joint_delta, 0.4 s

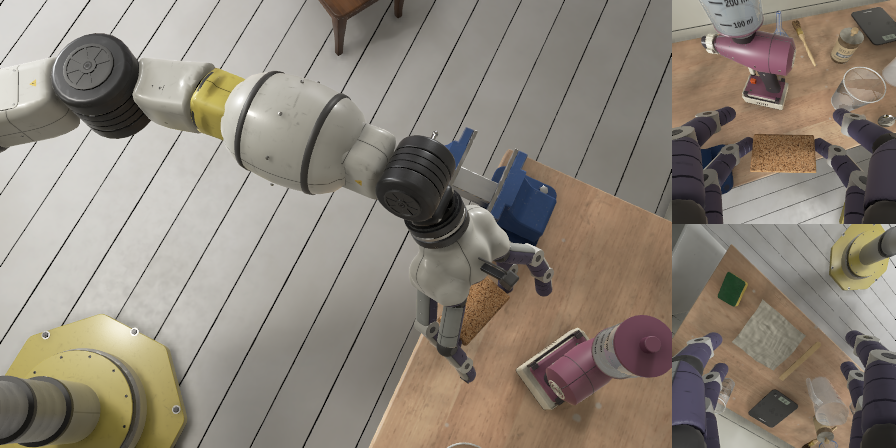R joints 16 124 -10 105 -56 89 97, 447 -753 272, 0 0 -100, 0 100 0, 202, tips 29 -117 235, 29 116 235, -29 116 235, -29 -116 235. L joints 97 -1 -86 40 -76 62 -111, 1002 -152 175, 31 -53 -79, -87 -50 0, 162, tips 29 94 234, 29 -94 235, -29 -65 236, -29 65 236. Torso joints 577. Camera 712 -234 1251, 8 27 -96, 96 -28 0

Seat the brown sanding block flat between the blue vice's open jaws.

R499500500500499500500500 L520548477504506500535499t500500500i500500500m500515499r500485499
